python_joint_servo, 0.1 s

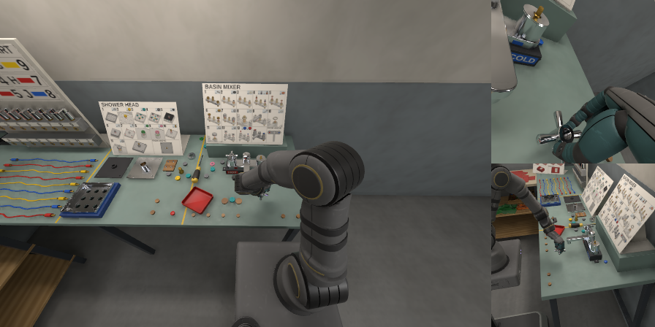R joints -8 20 25 131 -65 52 139, 386 83 879, 0 0 -100, 57 -82 0, 9, tips 13 22 104, 14 52 105, 6 37 53. Torso joints 559. Base. Head 0 50. Camera 16 159 1527, 64 0 -77, 0 -100 0
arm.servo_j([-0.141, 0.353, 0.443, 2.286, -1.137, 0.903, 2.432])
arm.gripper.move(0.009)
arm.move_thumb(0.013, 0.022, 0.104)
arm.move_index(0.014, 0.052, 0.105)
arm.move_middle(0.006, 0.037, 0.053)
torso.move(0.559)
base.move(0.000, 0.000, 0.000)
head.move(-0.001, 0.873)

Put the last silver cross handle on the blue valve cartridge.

arm.servo_j([-0.077, 0.350, 0.428, 2.113, -1.087, 0.917, 2.179])
arm.gripper.move(0.000)
arm.move_thumb(0.015, 0.033, 0.101)
arm.move_index(0.014, 0.042, 0.102)
arm.move_middle(0.006, 0.038, 0.052)
